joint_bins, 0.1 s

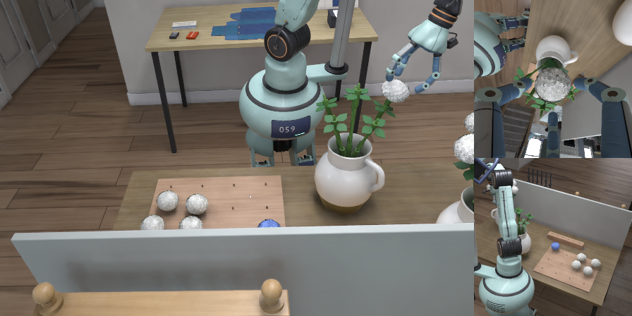R joints -42 14 91 -22 87 61, 365 216 424, 0 -40 -92, 97 -23 10, 76, tips 0 -46 146, 40 23 146, -40 23 147. Torso joints 285. Base. Camera 1233 -304 930, -78 6 -63, 13 99 -6

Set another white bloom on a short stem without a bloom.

136 122 131 128 127 120 136 128 128 128 128 128 128 128 128 128 128 128 128 128
